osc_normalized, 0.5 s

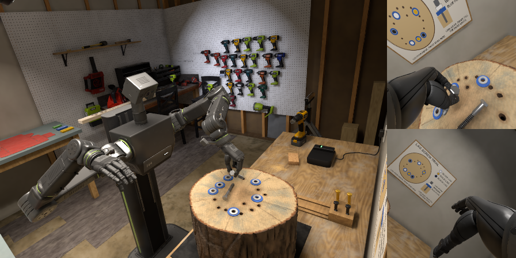R 420 -371 1190, 64 0 -77, 77 0 64, 81, tips 13 -10 103, 18 89 104, 3 90 105, -11 90 102, -24 88 86. L 565 -20 1055, -1 -14 -99, -100 -4 2, 0, tips 13 -31 104, 14 -46 105, 6 -38 53, -9 -35 48, -18 -35 43. Base. Camera 953 -665 1566, -60 70 -38, 78 61 -12

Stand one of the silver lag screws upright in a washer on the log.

[0.000, 0.002, 0.001, 0.000, 0.000, 0.000, -1.00, 0.000, 0.000, 0.000, 0.000, 0.000, 0.000, 0.000, 0.000, 0.000, 0.000, 0.000, 0.000, 0.000, 0.000, 0.000, -0.158, 0.174, 0.080, -0.510, 0.049, -0.153, 1.00, 0.000, 0.000, 0.000, 0.000, 0.000, 0.000, 0.000, 0.000, 0.000, 0.000, 0.000, 0.000, 0.000, 0.000, 0.000, 0.000, 0.000, 0.000]
